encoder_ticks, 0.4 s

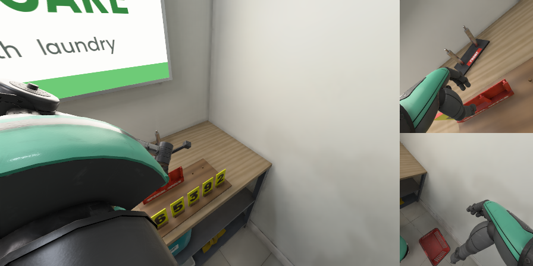R joints 72 108 -17 135 118 -89 30, 249 -292 579, 0 0 -100, 99 17 0, 96, tips 15 -12 123, 21 106 124, 4 106 125, -13 107 122, -28 104 102. L joints 63 101 -105 123 33 -73 130, 244 520 141, 1 0 -100, -10 -100 0, 40, tips 15 -19 124, 24 -74 126, 6 -75 125, -10 -41 66, -21 -39 60. Torso joints 431. Base. Head 48 36. Camera 60 65 686, 54 60 -59, 74 -67 0
2863,3278,1851,3586,3393,1037,2385,96,15,-12,123,21,106,124,4,106,125,-13,107,122,-28,104,102,2763,3200,854,3449,2423,1222,3528,40,15,-19,124,24,-74,126,6,-75,125,-10,-41,66,-21,-39,60,431,0,0,2048,2593,2457

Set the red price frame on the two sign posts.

2863,3278,1850,3586,3393,1037,2385,96,15,-12,123,21,106,124,4,106,125,-13,107,122,-28,104,102,2729,3147,819,3399,2388,1267,3586,25,15,-26,124,24,-65,126,6,-67,125,-10,-41,66,-21,-39,59,431,0,0,2048,2592,2455
